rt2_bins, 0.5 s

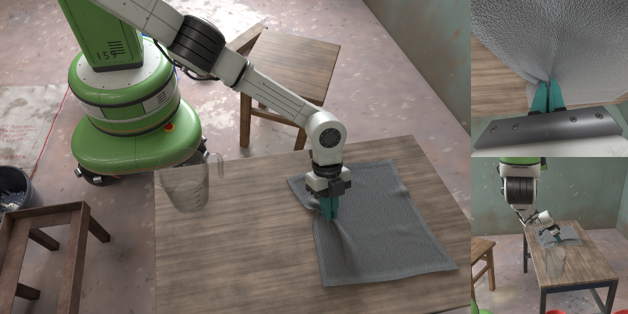R 662 566 20, 50 9 -86, -18 98 0, 7. Camera 934 279 723, -56 9 -82, 17 99 0

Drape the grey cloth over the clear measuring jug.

0 124 114 192 126 148 115 240
